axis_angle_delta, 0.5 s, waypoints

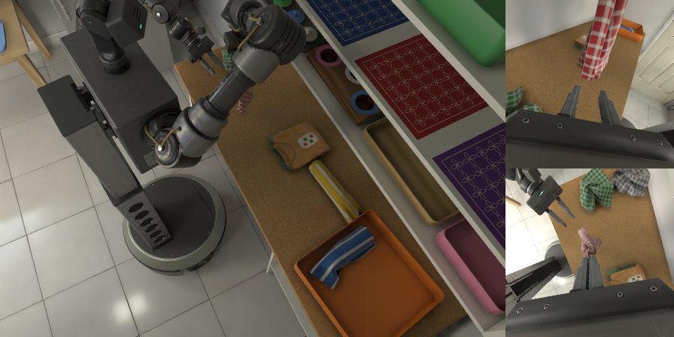R 449 6 1193, 11 24 -96, 96 -28 4, 2. L 428 155 988, 23 -85 -47, -97 -26 0, 34. Base. Camera -63 -752 2175, 27 35 -90, 82 -57 2

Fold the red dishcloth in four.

right position: 0.0 0.0 0.0; rotation: 0.47 0.27 -0.84 0.1; gripper: 0.0
left position: 1.7 -3.0 -0.7; gripper: 4.2
base: 0.0 0.0 0.0
